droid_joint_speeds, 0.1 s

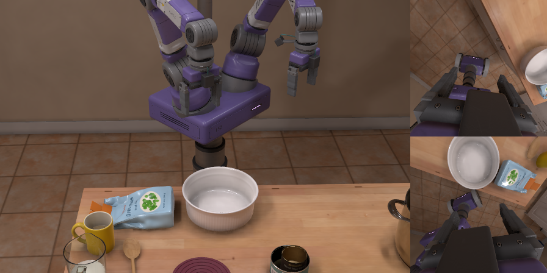R joints 18 -7 0 103 -20 78 0, 309 -376 309, 0 -2 -100, -25 -97 1, 94. L joints -36 33 -1 81 -16 79 41, 427 -41 287, 0 0 -100, 0 -100 0, 94. Torso joints 276. Camera 1342 -1452 1159, -58 61 -54, 73 69 0

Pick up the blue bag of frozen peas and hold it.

[0.13, 0.00, -0.07, 0.13, -0.12, -0.23, 0.55, 0.00, 0.00, -0.01, 0.00, 0.01, 0.00, 0.00, 0.00, 0.00, 0.000]
